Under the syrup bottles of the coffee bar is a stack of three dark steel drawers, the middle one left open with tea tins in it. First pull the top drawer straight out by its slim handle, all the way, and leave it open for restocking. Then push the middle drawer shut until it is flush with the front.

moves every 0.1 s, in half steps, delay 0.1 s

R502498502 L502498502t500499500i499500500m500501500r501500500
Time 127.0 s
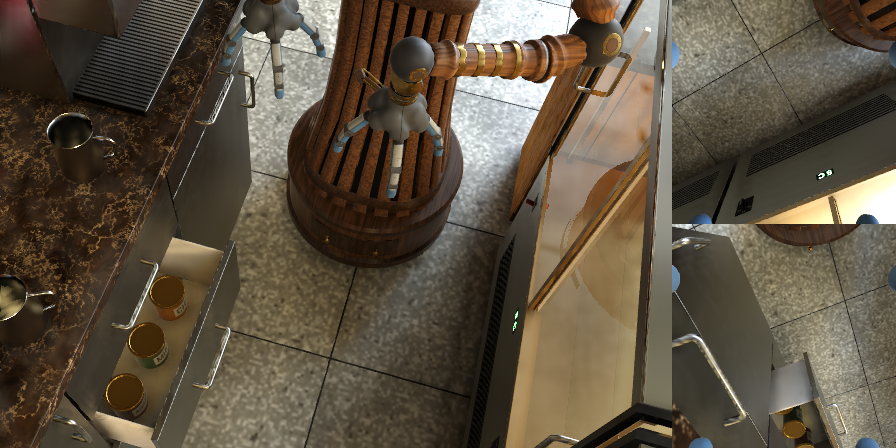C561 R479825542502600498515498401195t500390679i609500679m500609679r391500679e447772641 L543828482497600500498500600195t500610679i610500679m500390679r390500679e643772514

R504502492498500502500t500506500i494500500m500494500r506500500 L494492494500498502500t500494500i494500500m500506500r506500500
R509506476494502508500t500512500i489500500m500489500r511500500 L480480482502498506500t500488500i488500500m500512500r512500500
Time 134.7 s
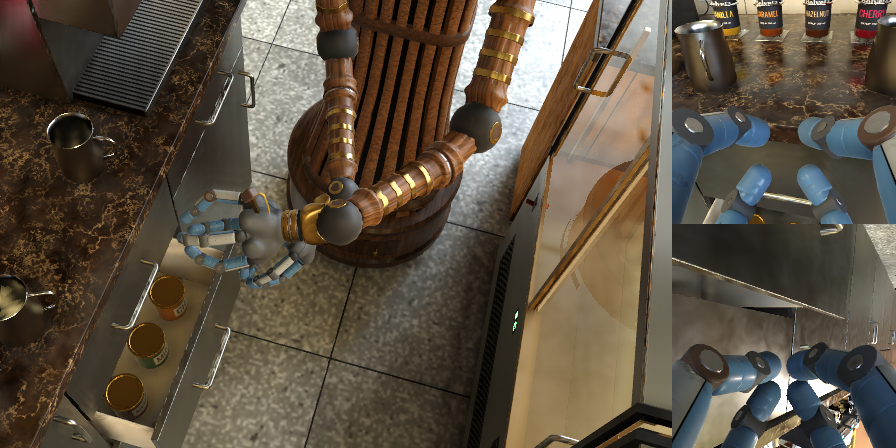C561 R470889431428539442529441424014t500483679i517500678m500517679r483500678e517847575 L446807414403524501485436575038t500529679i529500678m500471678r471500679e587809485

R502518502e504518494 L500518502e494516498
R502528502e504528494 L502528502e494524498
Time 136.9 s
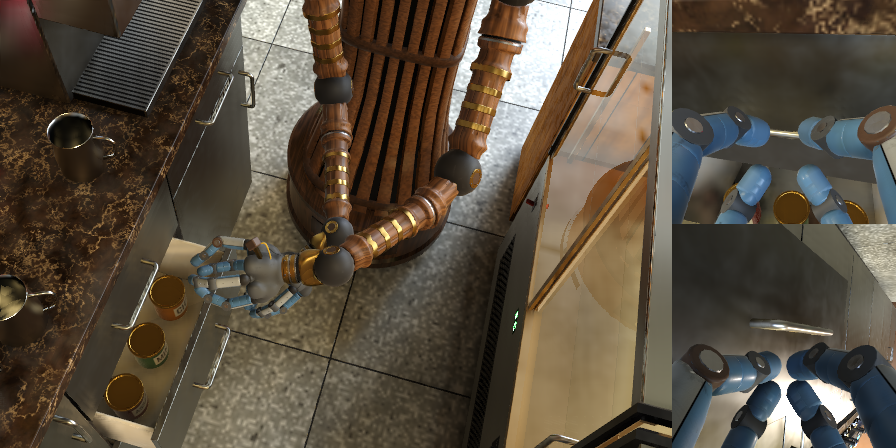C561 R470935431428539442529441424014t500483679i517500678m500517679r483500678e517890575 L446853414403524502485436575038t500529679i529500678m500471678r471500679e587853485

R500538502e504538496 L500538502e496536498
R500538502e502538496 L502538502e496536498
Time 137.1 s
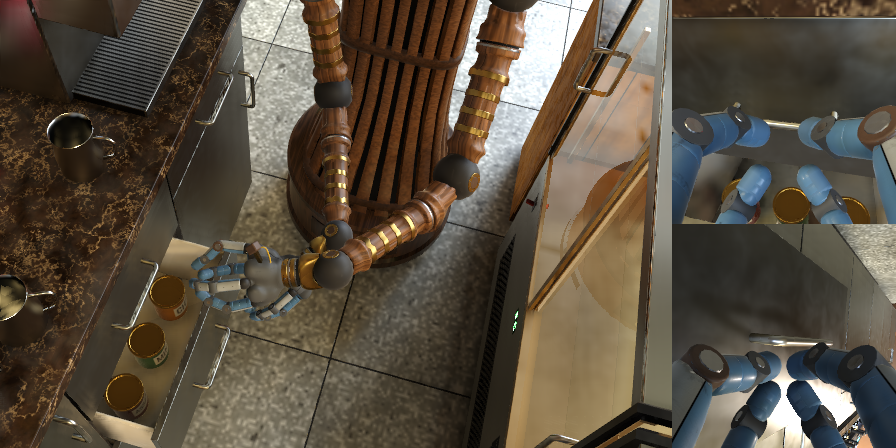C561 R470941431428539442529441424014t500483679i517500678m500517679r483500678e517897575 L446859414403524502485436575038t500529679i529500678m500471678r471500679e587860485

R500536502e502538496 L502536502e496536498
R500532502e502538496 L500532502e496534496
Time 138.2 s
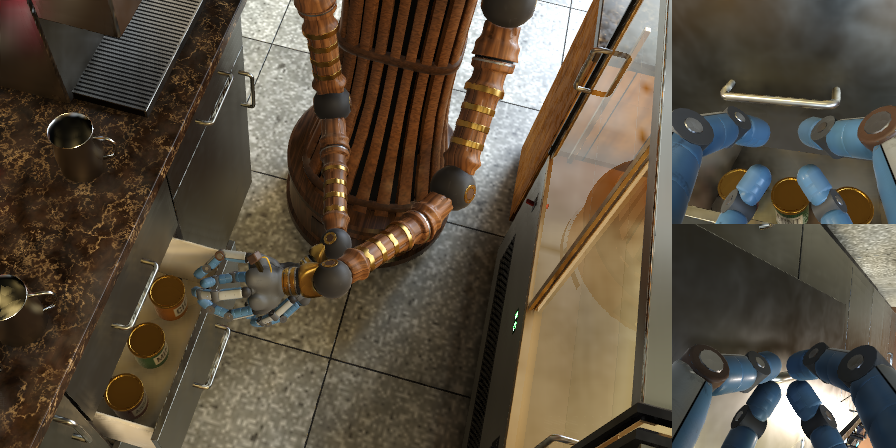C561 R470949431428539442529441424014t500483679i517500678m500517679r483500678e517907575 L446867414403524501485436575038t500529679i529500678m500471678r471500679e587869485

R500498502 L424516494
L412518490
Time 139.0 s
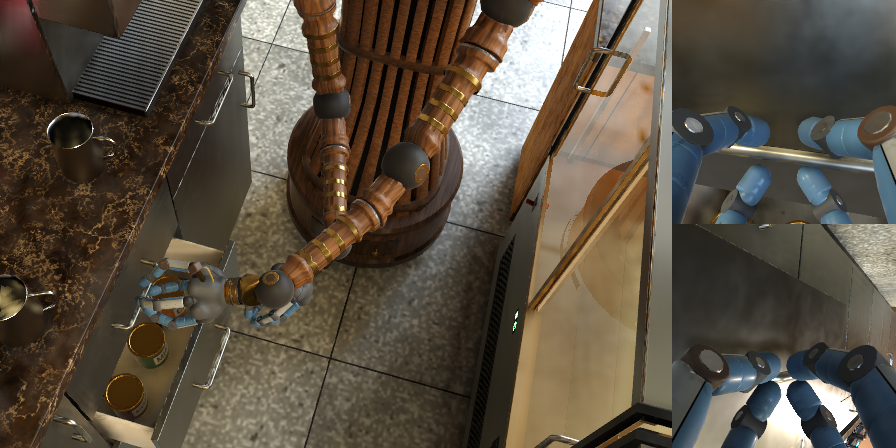C561 R470949431428539442529441424014t500483679i517500678m500517679r483500678e517907575 L413875411403524503486435575038t500529679i529500678m500471678r471500679e550841486

L488500504
L498498506
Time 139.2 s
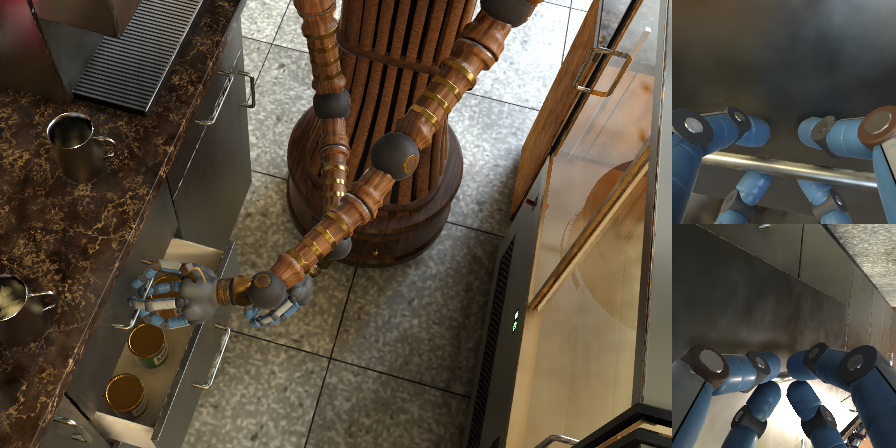C561 R470949431428539442529441424014t500483679i517500678m500517679r483500678e517907575 L411875411403524502486435575038t500529679i529500678m500471678r471500679e546836486

hold
hold
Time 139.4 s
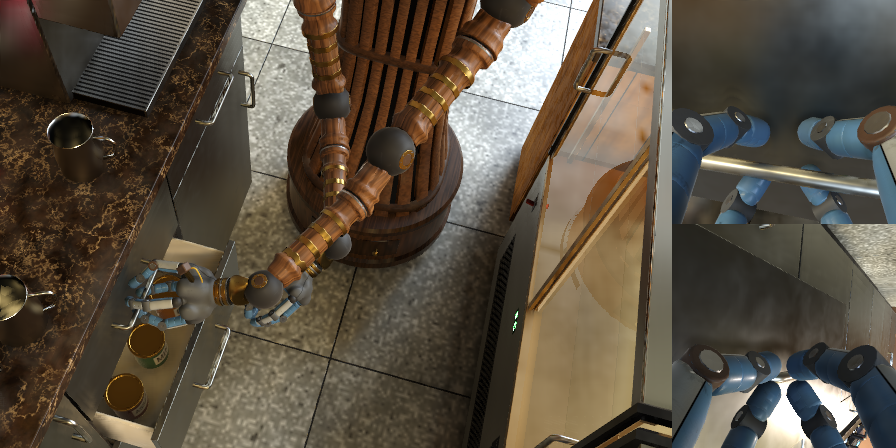C561 R470949431428539442529441424014t500483679i517500678m500517679r483500678e517907575 L410876411403524502486435575038t500528678i529500678m500471678r471500679e546836487

hold
hold
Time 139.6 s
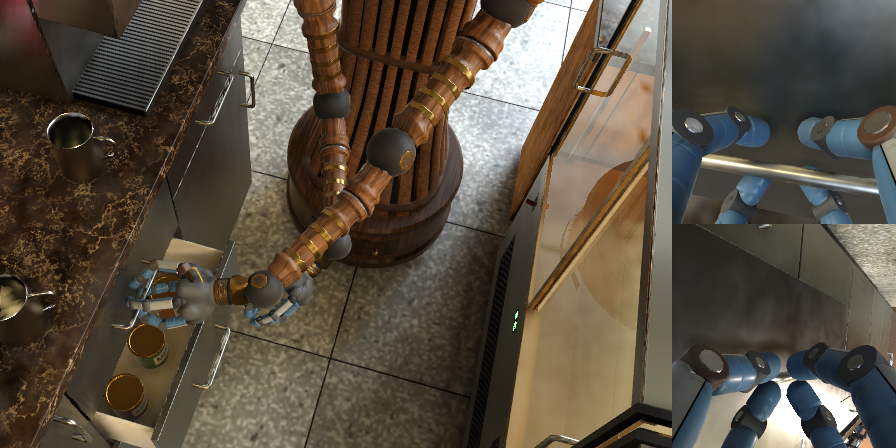C561 R470949431428539442529441424014t500483679i517500678m500517679r483500678e517907575 L410876411403524502485436575038t500529678i529500678m500471678r471500679e546837487

Lt500497500i497500500m500503500r504500500
Lt500496500i496500500m500504500r505500500
Lt500496500r505500500
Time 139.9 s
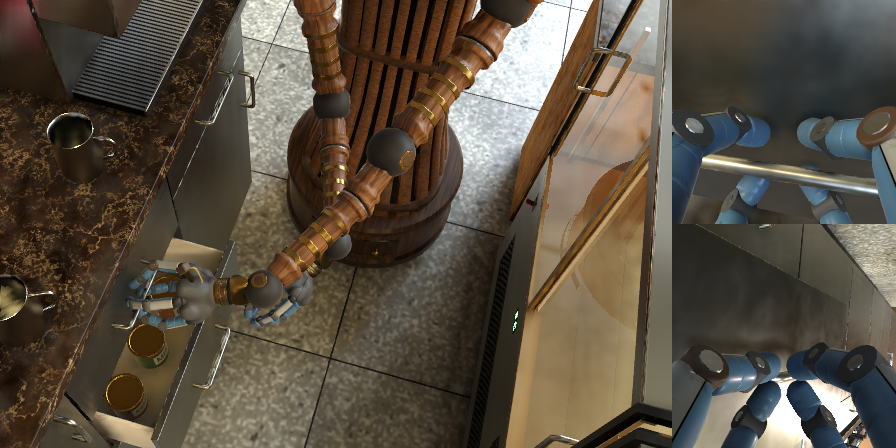C561 R470949431428539442529441424014t500483679i517500678m500517679r483500678e517907575 L410876411403524502485436575033t500526678i527500679m500473679r473500679e546837487

Lt500496500i496500500m500504500r505500500
Lt500496500i496500500m500504500r505500500
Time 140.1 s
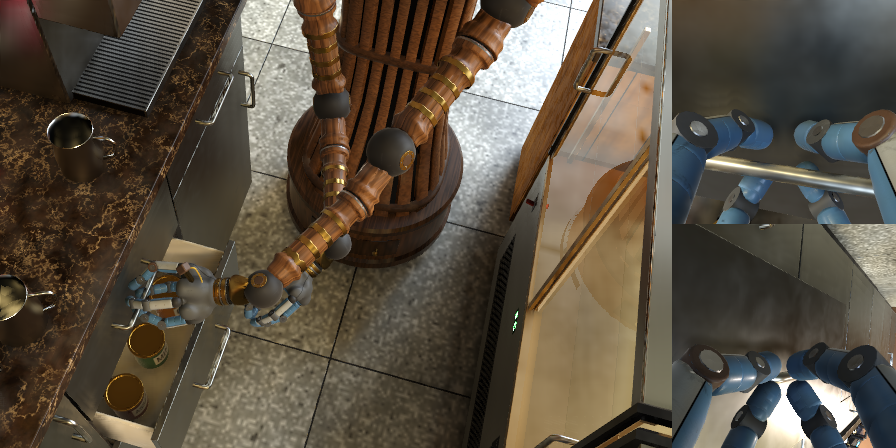C561 R470949431428539442529441424014t500483679i517500678m500517679r483500678e517907575 L410876411403524502485436575029t500524678i525500678m500475678r476500679e546837487

Lt500496501i496500501m500504501r505500500
Lt500496500i496500500m500504500r506500499
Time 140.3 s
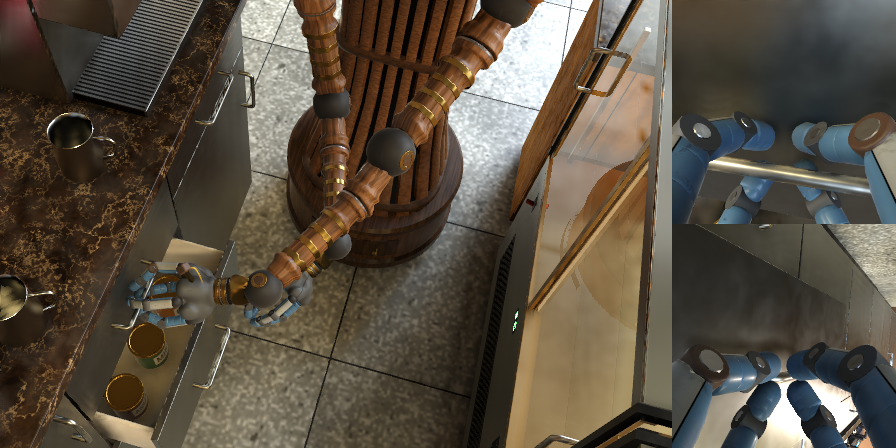C561 R470949431428539442529441424014t500483679i517500678m500517679r483500678e517907575 L410876411403524502485436575024t500521679i522500679m500477679r479500679e546837487

Lt500495500i495500500m500505500r506500500
Lt500495500i494500500m500506500r505500500
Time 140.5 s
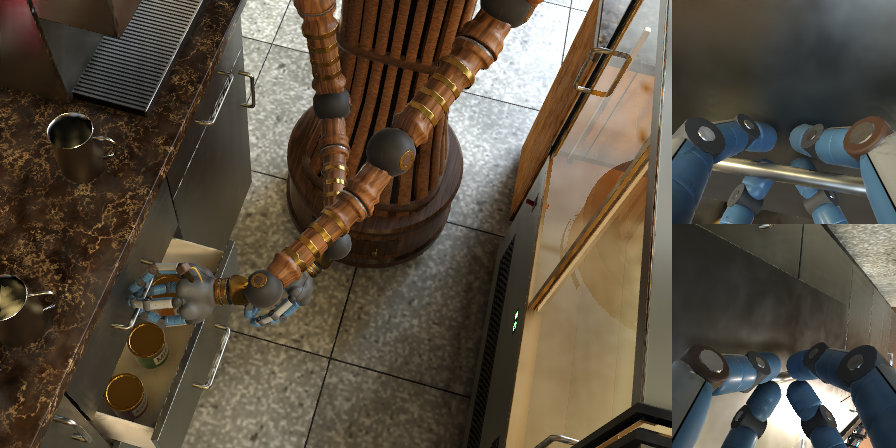C561 R470949431428539442529441424014t500483679i517500678m500517679r483500678e517907575 L410876411403524502485436575021t500520679i521500679m500479679r481500679e546837487

Lt500495500i495500500m500505500r505500500
Lt500495500i494500500m500506500r506500500
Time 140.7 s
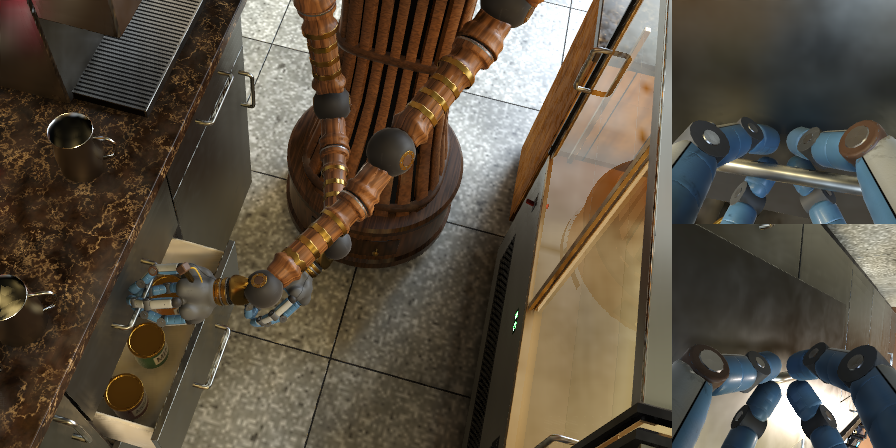C561 R470949431428539442529441424014t500483679i517500678m500517679r483500678e517907575 L410876411403524502485436575013t500516679i517500679m500483679r485500679e546837487

Lt500495500i494500500m500506500r506500500
Lt500495500i494500500m500506500r506500500
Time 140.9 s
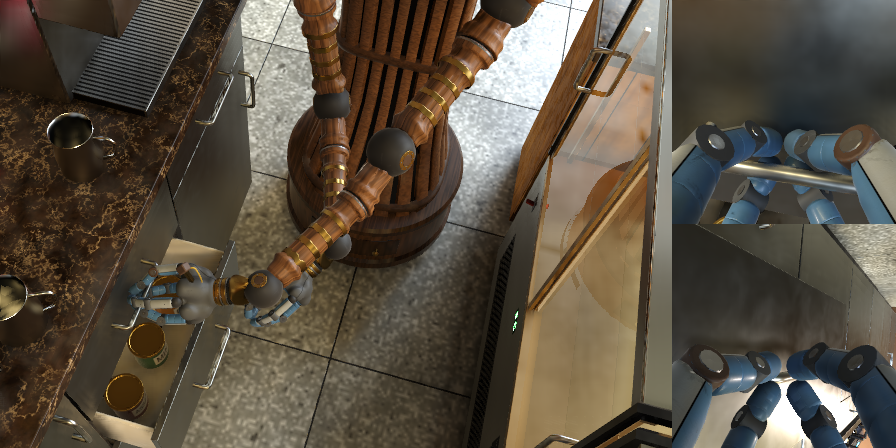C561 R470949431428539442529441424014t500483679i517500678m500517679r483500678e517907575 L410876411403524502485436575009t500513679i515500679m500485679r487500679e546837487

Lt500494499i494500499m500507499r506500499
L508496504t500495499m500503498r504500498
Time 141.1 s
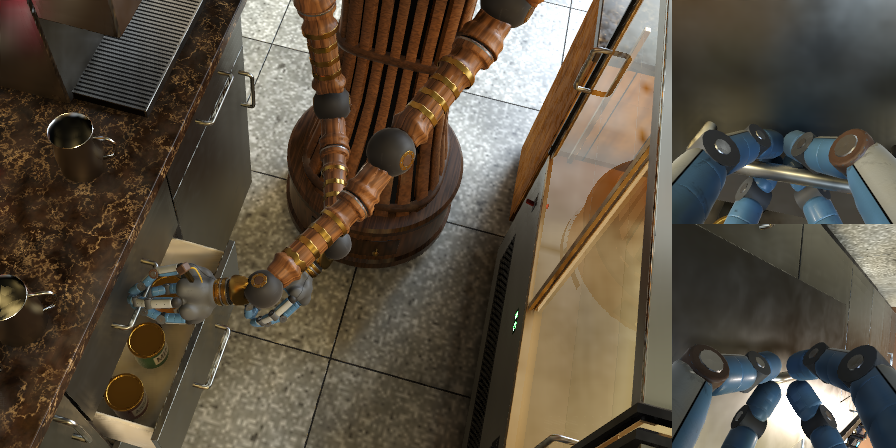C561 R470949431428539442529441424014t500483679i517500678m500517679r483500678e517907575 L410876411403524502485436575005t500512680i512500680m500487681r489500681e546837487

L520494500t500496497i493500496m500507495r507500495
L538494495500498500500
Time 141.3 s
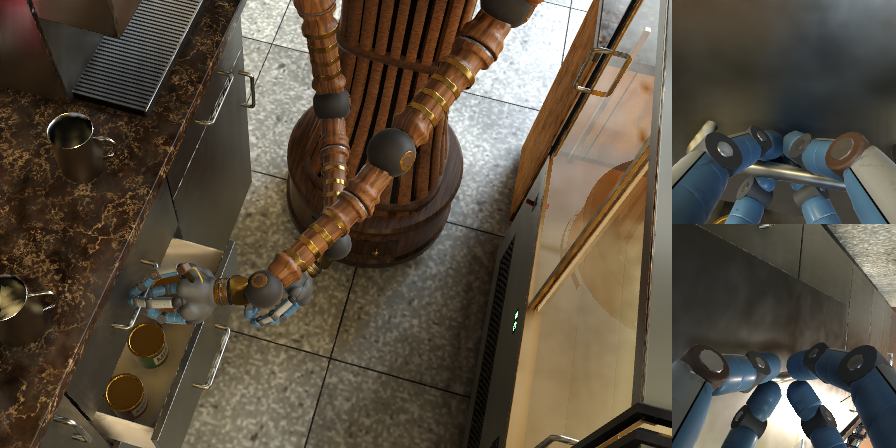C561 R470949431428539442529441424014t500483679i517500678m500517679r483500678e517907575 L411876411403524502485436575005t500511680i512499680m499486680r489499680e549839486

L562496489t500494496i491501495m501511495r510501495
L584496484498496502500t500488494i483500491m501519491r518501491e588574482
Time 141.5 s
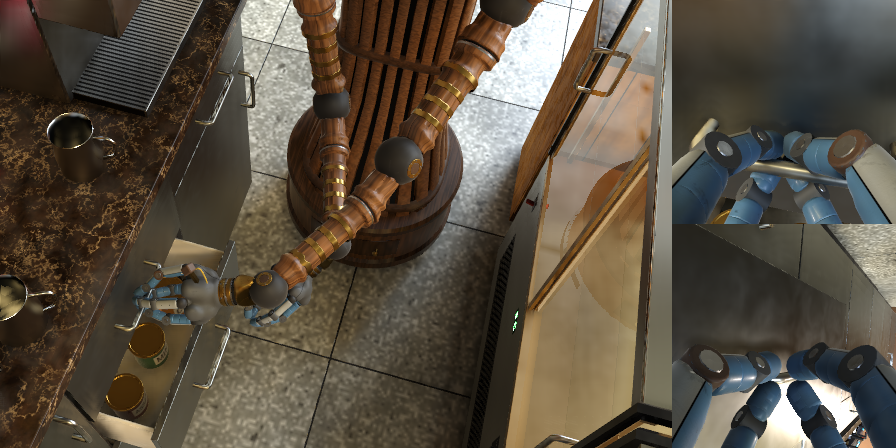C561 R469949431428539442529441424014t500483679i517500678m500517679r483500678e517907575 L416876409403525501484436575005t500511679i512500680m499486680r489499680e556848485

L600496480498496502500t500483491i475500485m501526485r526501485
L611494479498496502500t500482489i474500483m501527483r526501483
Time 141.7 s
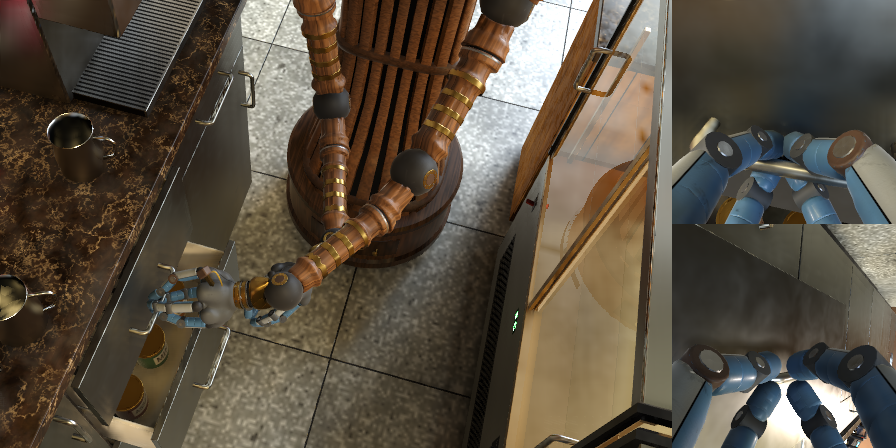C561 R470949431428539442529441424014t500483679i517500678m500517679r483500678e517907575 L423876408403525499483436575004t500510679i511500680m500487681r490499680e562852484

R500498502 L615494477498496500500t500483490i475500484
L613496477500496500500
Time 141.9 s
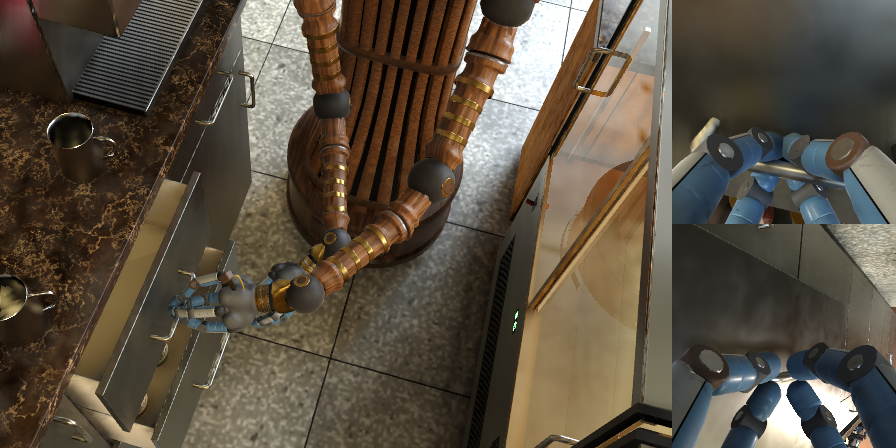C561 R470949431428539442529441424014t500483679i517500678m500517679r483500678e517907575 L438876404403525496481437575002t500509679i510499680m500487681r491499680e578863483

L611496477500496502500
L611494477498498502500e574530502
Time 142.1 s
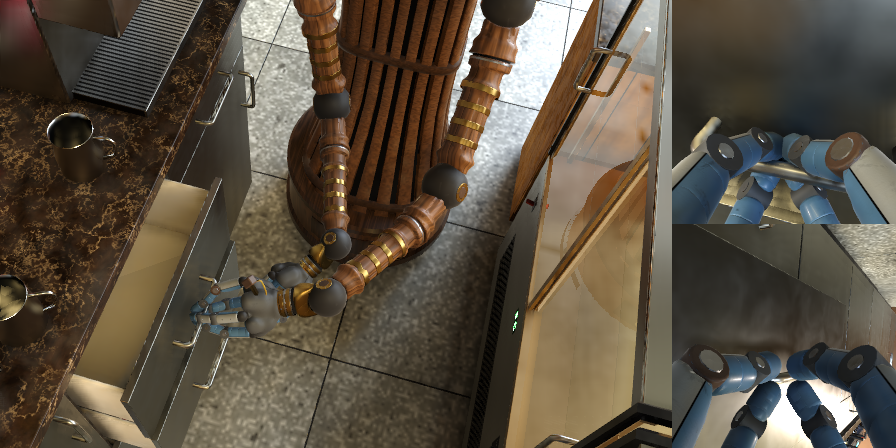C561 R470949431428539442529441424014t500483679i517500678m500517679r483500678e517907575 L447876401403525495479437575002t500509679i510499680m500487681r491499680e582865484

L613494479498498500500
L613494477498496500500
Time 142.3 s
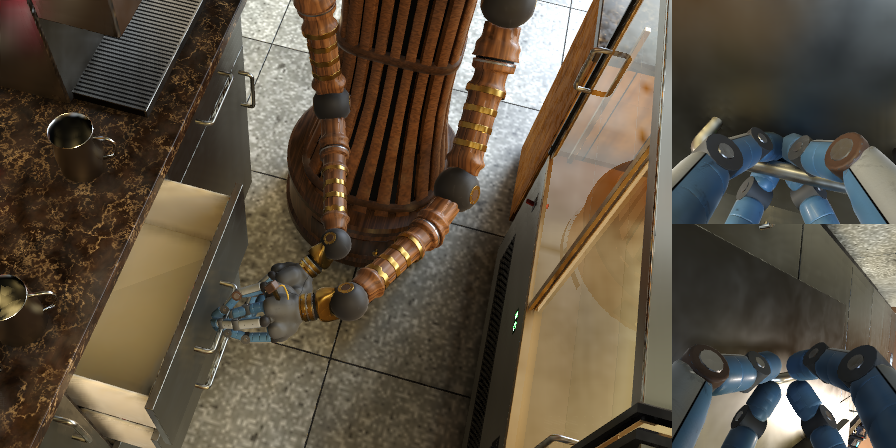C561 R470949431428539442529441424014t500483679i517500678m500517679r483500678e517907575 L461876398403525493478437575002t500509679i510499680m500487681r491499680e594871484

L613494479498496502500
L613494479498496502500
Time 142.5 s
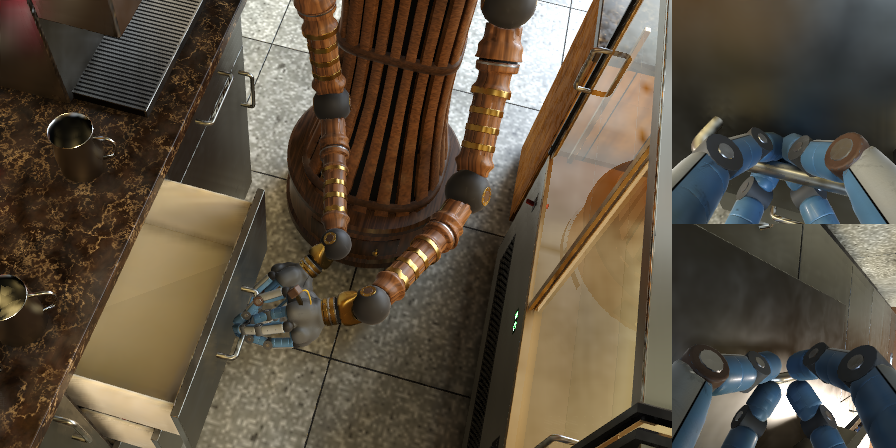C561 R470949431428539442529441424014t500483679i517500678m500517679r483500678e517907575 L473876395403524491477438575002t500509679i510499680m500487681r491498680e600874486

L613494477498496500500
L611494477498496500500e556510505
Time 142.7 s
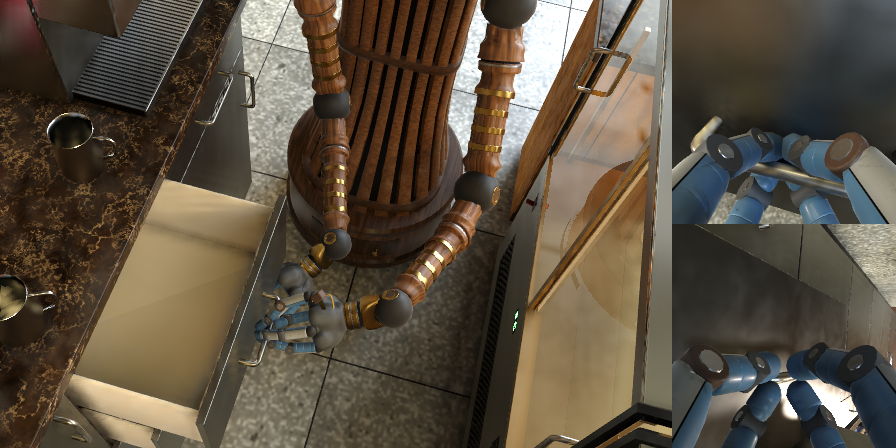C561 R470949431428539442529441424014t500483679i517500678m500517679r483500678e517907575 L482876392404524489476438575002t500509679i510499680m500487681r491498680e603876487

L611492477498496500500
L609492477498496500500
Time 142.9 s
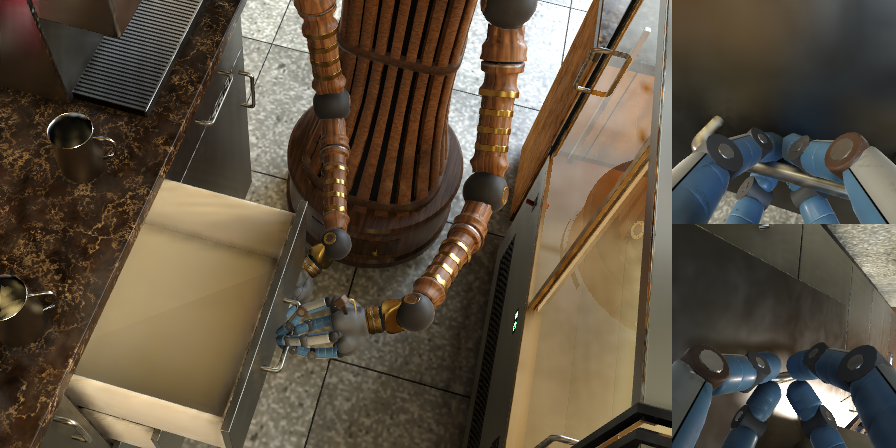C561 R470949431428539442529441424014t500483679i517500678m500517679r483500678e517907575 L496876389404524487474439575002t500509679i510499680m500487681r491498680e612878489

L596492480500496500500
L580492486500496500500
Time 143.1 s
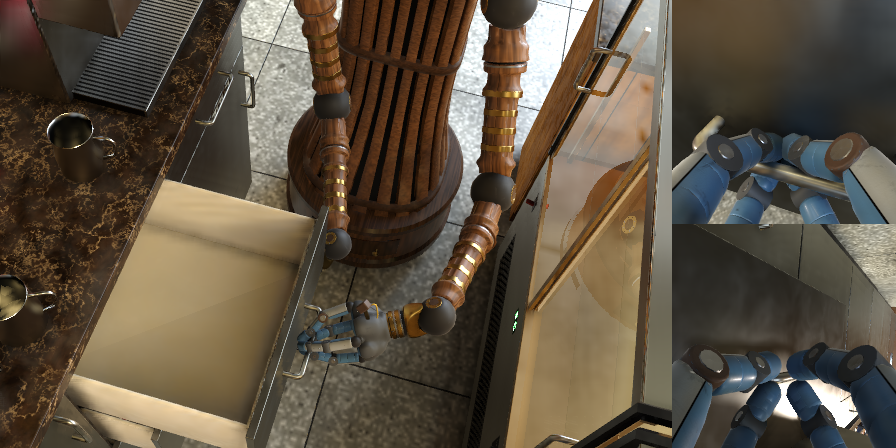C561 R470949431428539442529441424014t500483679i517500678m500517679r483500678e517907575 L505876386404524486473439574002t500509679i510499680m500487681r491498680e615879489

L562492489498498500500m500527483
L548492491
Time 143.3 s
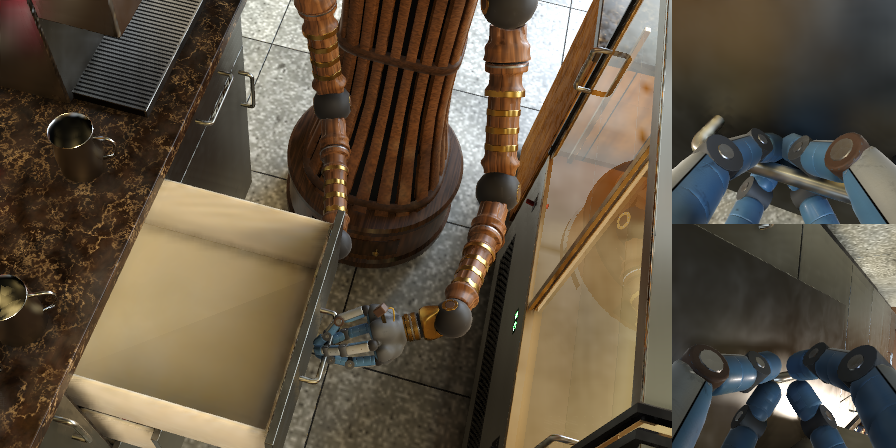C561 R470949431428539442529441424014t500483679i517500678m500517679r483500678e517907575 L512876385404524484472438574002t500509679i510498680m500487681r491498680e618879490

L534492495
L524492497498498500500
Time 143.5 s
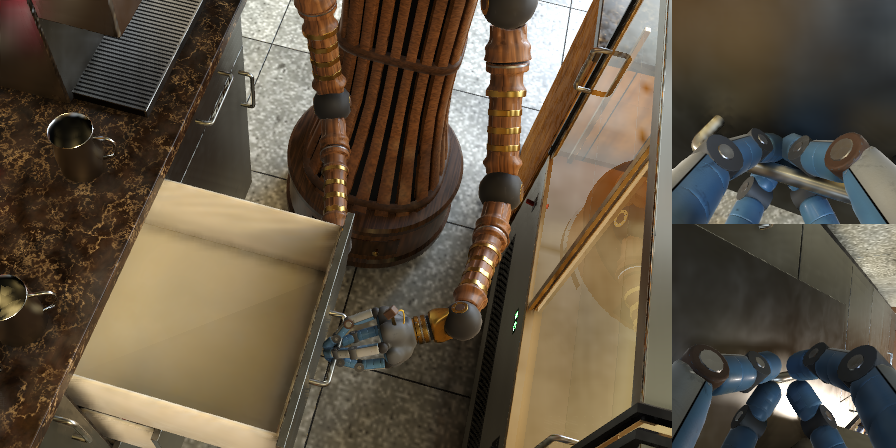C561 R470949431428539442529441424014t500483679i517500678m500517679r483500678e517907575 L516876384404524484473439574002t500509679i510498680m500487681r491498680e620879491

L520492498t500485491i477502485m500526484r524502485
L516492500t500492494i486501491m501517490r514501491
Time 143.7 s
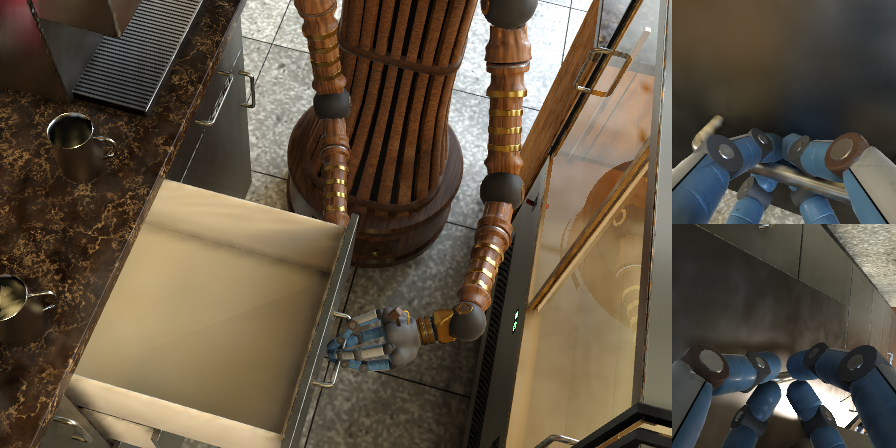C561 R470949431428539442529441424014t500483679i517500678m500517679r483500678e517907575 L518876383404524484472439574002t500509679i510499680m500487681r491498680e621880491

L514492500t500498498i495500497m501508496r506500497
L514492500r506500497
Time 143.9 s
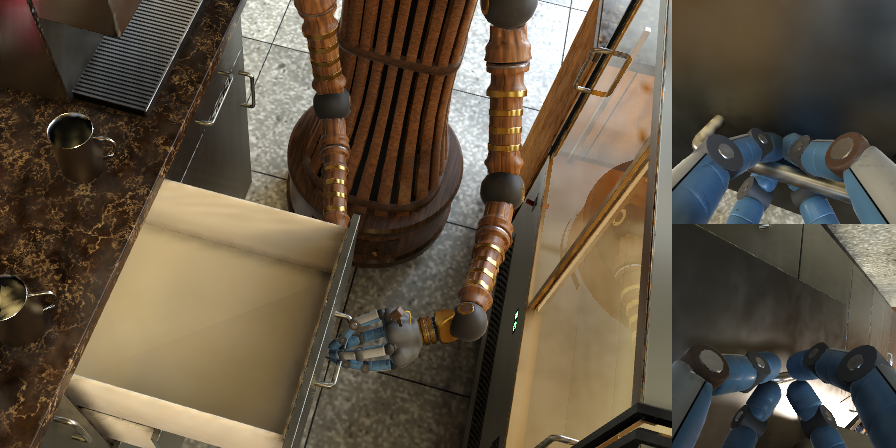C561 R470949431428539442529441424014t500483679i517500678m500517679r483500678e517907575 L519876383404524484472439574003t500510679i510499680m500487681r491499680e621880491

Lt500497498m502508496e510494496
R500498502 Lm503509495r506500496
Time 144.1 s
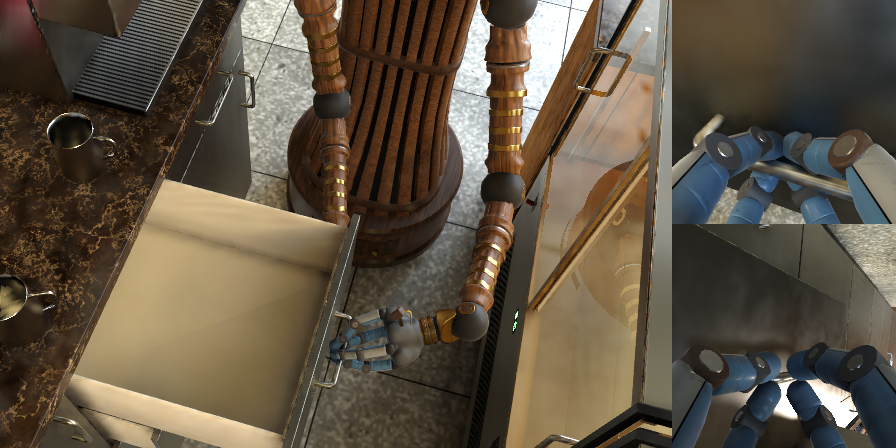C561 R470949431428539442529441424014t500483679i517500678m500517679r483500678e517907575 L519876383404524484472439574006t500511679i511499680m499486682r490499680e621880491

Li494499496
hold
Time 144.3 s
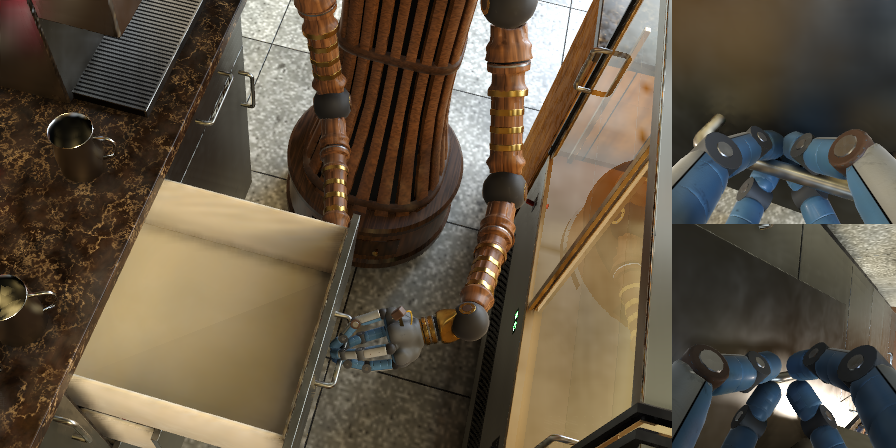C561 R470949431428539442529441424014t500483679i517500678m500517679r483500678e517907575 L520876383404524484472439574006t500511679i512500680m499485682r490499680e622879491

L510494498t500497498i495499497m503508495r505499497
Lt500505500i503499499m503500497r497499499
L512492498t500517501i515499500m503488498r484499500
L512492498t500522501i520499499m503482498r476499500
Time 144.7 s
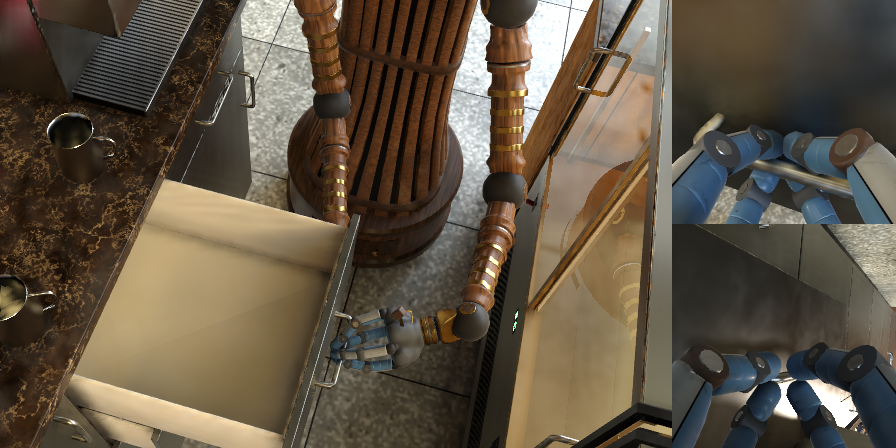C561 R470949431428539442529441424014t500483679i517500678m500517679r483500678e517907575 L520876383404524484472439574010t500513679i514500680m499484681r488499679e623879491

R496498502 L512492500t500517499i519499499m503483498r480500500
R482498506 L506496502t500508499i511500500m502487499
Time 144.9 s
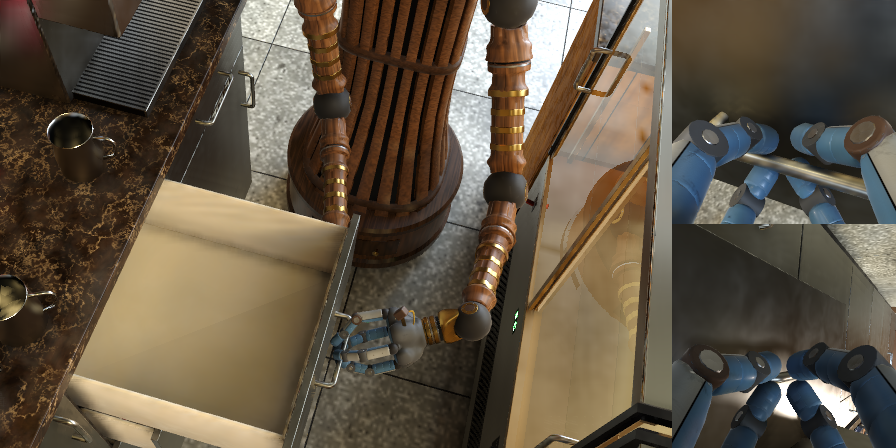C561 R470949431428539442529441424014t500483679i517500678m500517679r483500678e517907575 L522875383404524483472439574036t500529680i526499679m501473679r474498679e623879491

R466498511 L502498502i504500500m500496500r496501500
R452500515 Lr499501500
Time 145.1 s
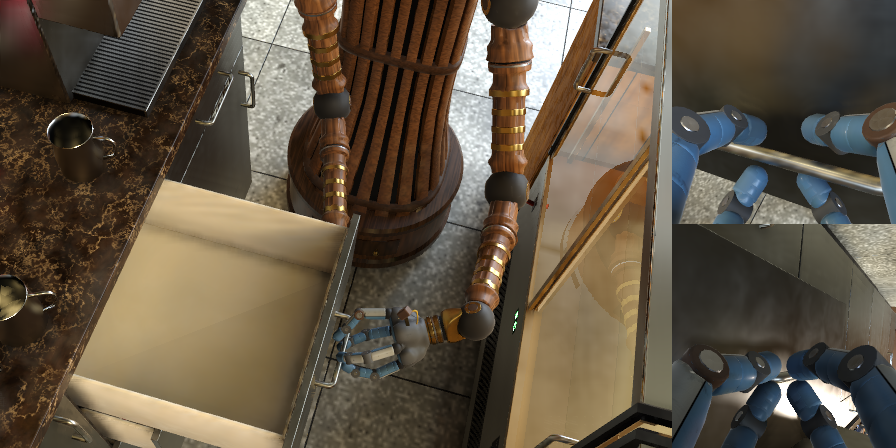C561 R467949431428539442529441424014t500483679i517500678m500517679r483500678e515908576 L522875383404524483472439574048t500533679i533499679m501465678r467498679e623879491

R450500515 L506496504t500499500m499503500
R462498511 L510496504m499502500r501501500
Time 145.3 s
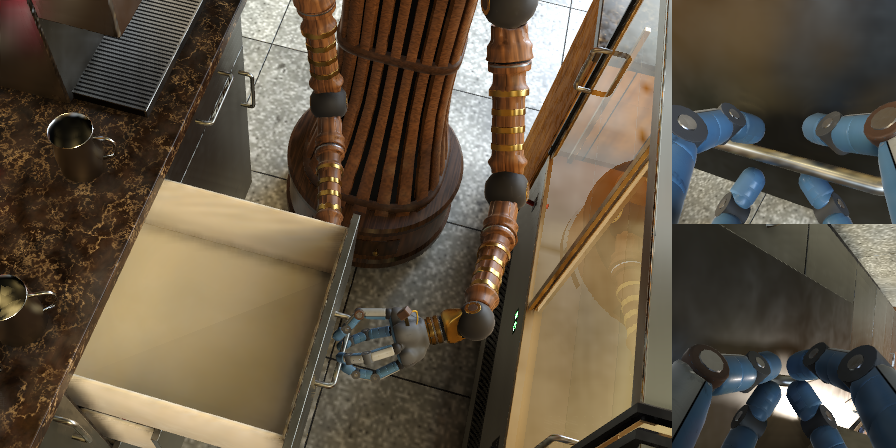C561 R462949433428539443529441424014t500483679i517500678m500517679r483500678e512909578 L522875383404524483472439574048t500533679i533499679m501466679r467499679e624879491

R474496507 L514494504i499501500m499502500r501501500
R474498507 L518492506t500499500
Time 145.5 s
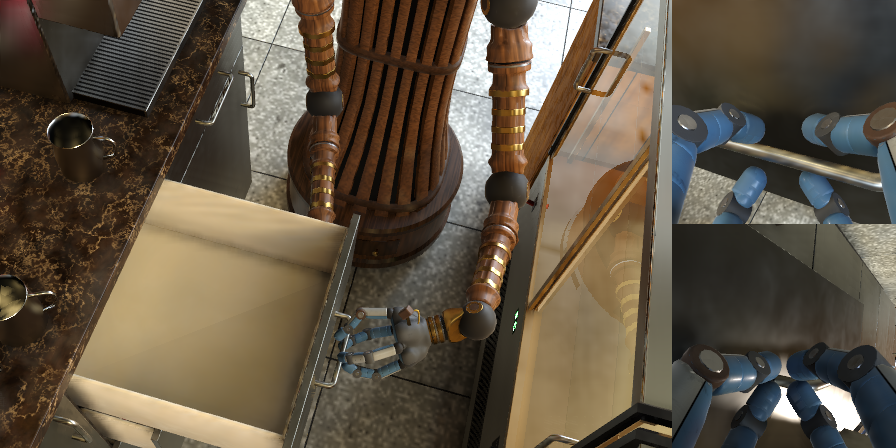C561 R459949434428539442529441424014t500483679i517500678m500517679r483500678e512909578 L523874383404524483472439574046t500533679i533499679m501467679r467499679e624880491

R466498509 L526490507
R452498515 L540488509
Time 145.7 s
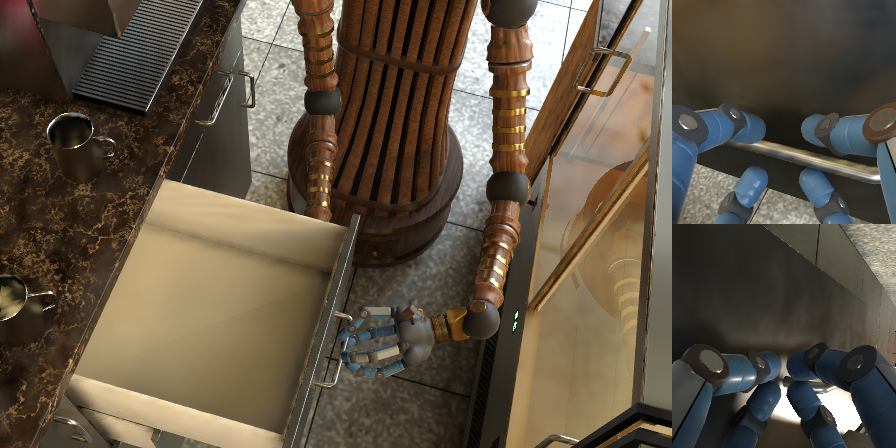C561 R455949434428539442529441424014t500483679i517500678m500517679r485501677e510909579 L526874384404524483472439574044t500532679i532500679m500468679r468500679e626880492

R434500518r496499502 L550486511
R425500520r493498503 L550484513
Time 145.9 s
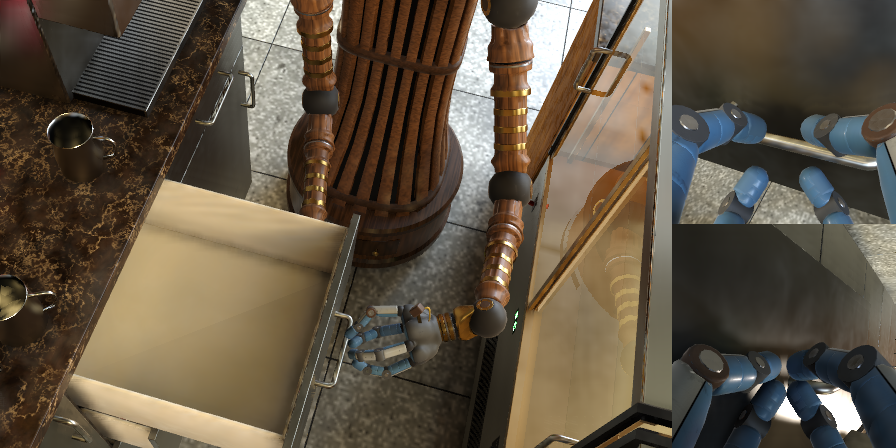C561 R450949436428539442529441424014t500483679i517500678m500517679r488502676e507910580 L532872384404524483472439574044t500532679i532500679m500468679r468500679e628881494

R427500520r493497504 L546486511
R429500520r492497504 L536488507
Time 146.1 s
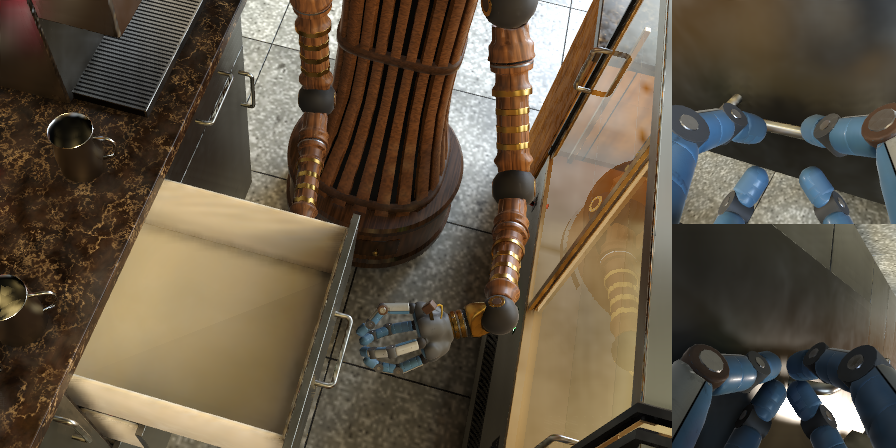C561 R445949437428539442529442424014t500483679i517500678m500517679r487501677e506910581 L536871385404524483472439574044t500532679i532500679m500468679r468500679e629882495

R434500518r492497504 L524492505
R444498517r492497503 L510494504
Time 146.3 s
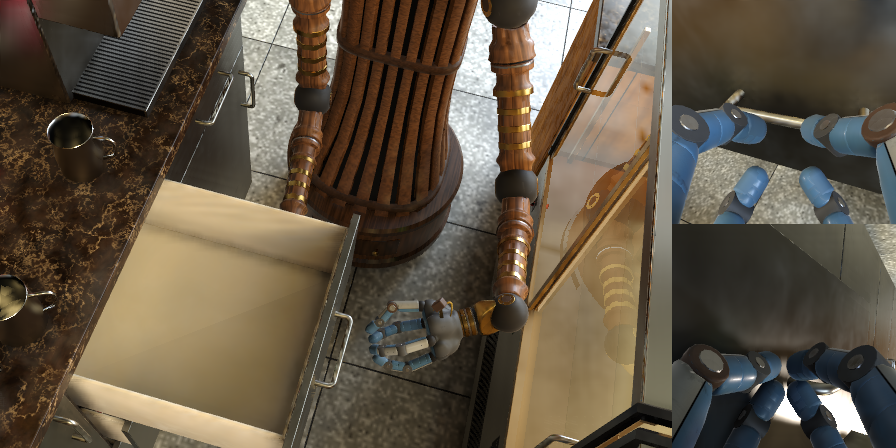C561 R436949440428539442529442424014t500483679i517500678m500517679r485501678e502911583 L541870386404524483472439574044t500532679i532500679m500468679r468500679e631882495

R454498515r493498503
R462498511
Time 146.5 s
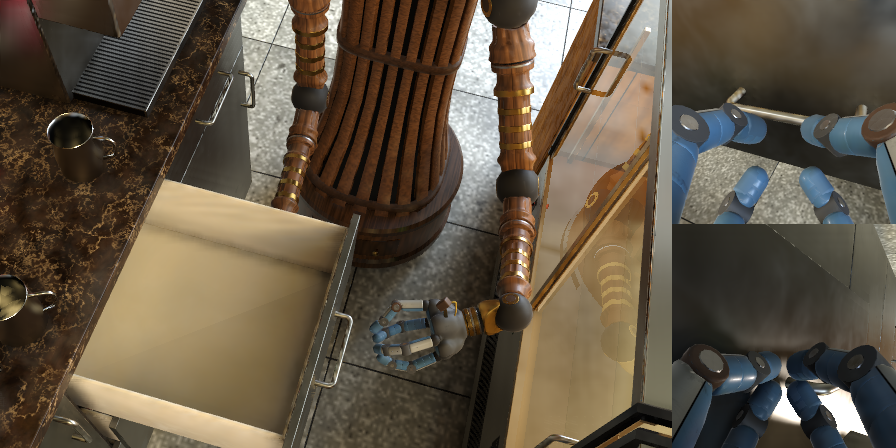C561 R430949441428539442529441424014t500483679i517500678m500517679r483500679e501911584 L542870386404524483472439574044t500532679i532500679m500468679r468500679e632882496

R470500509
R476500509
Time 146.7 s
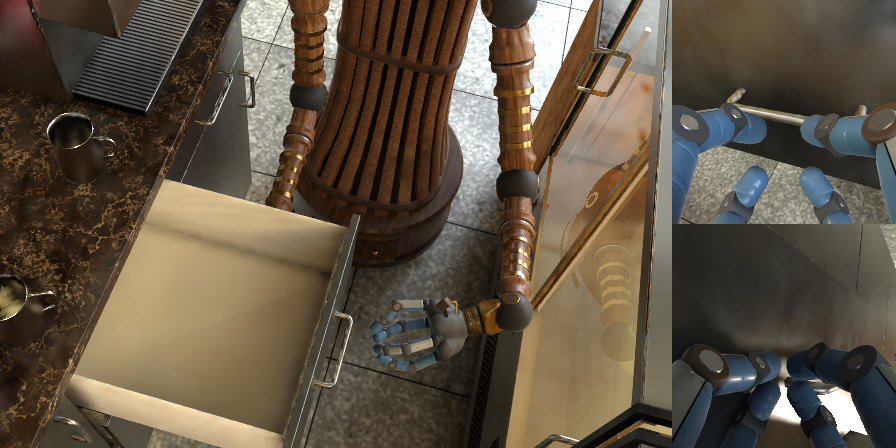C561 R427949442428539442529441424014t500483679i517500678m500517679r482499679e500911584 L542870386404524483472439574044t500532679i532500679m500468679r468500679e632882495

R478498507
R480498508
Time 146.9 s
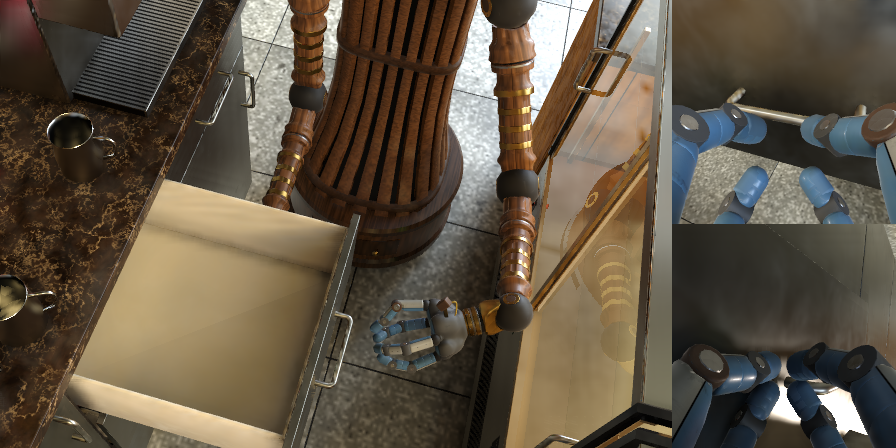C561 R425949442428539442529441424014t500483679i517500678m500517679r482500680e500911584 L542870386404524483472439574044t500532679i532500679m500468679r468500679e632882495

R484500506
R488500506r496499501
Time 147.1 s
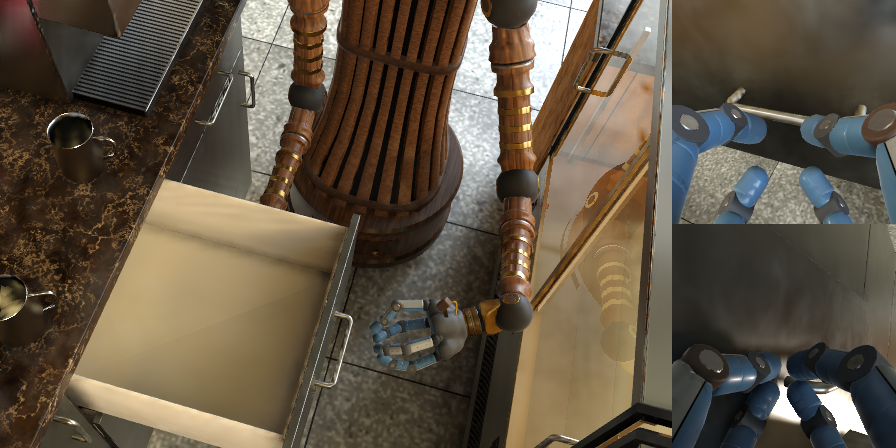C561 R423949443428539442529441424014t500483679i517500678m500517679r482500680e499911584 L542870386404524483472439574044t500532679i532500679m500468679r468500679e632882495

R490500506
R490498504
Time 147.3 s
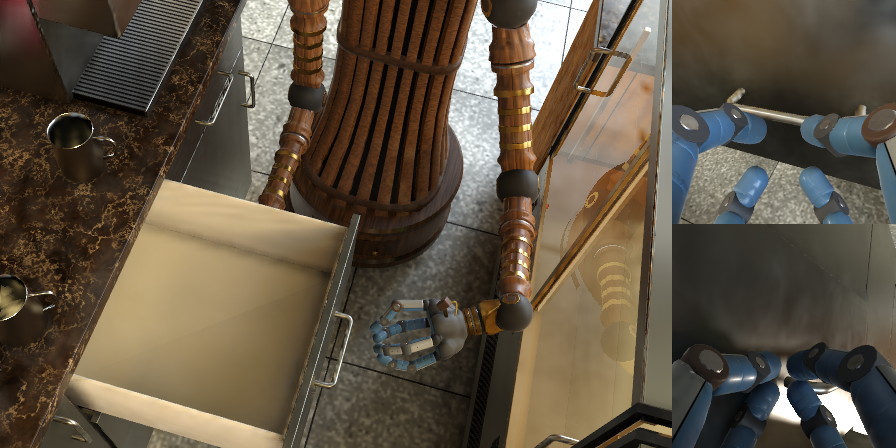C561 R422949443428539442529441424014t500483679i517500678m500517679r482500680e499911584 L542870386404524483472439574044t500532679i532500679m500468679r468500679e632882495

R490498504r496499501
R492500504
